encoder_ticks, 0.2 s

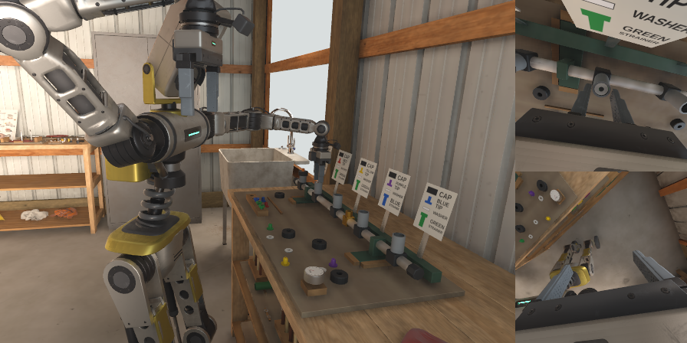R joints 17 137 17 108 -33 104 -154, 256 -312 467, 0 0 -100, 0 -100 0, 110. L joints 91 71 -96 74 92 -86 29, 456 498 146, 0 0 -100, 43 -90 0, 35. Torso joints 472. Base. Camera 482 -897 499, -19 95 -23, 98 21 2
2245,3603,2244,3282,1668,3226,292,110,3089,2850,953,2893,3092,1075,2377,35,472,0,0,2048

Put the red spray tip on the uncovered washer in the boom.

2247,3603,2244,3282,1669,3227,292,110,3104,2892,964,2957,3086,1051,2400,35,472,0,0,2048
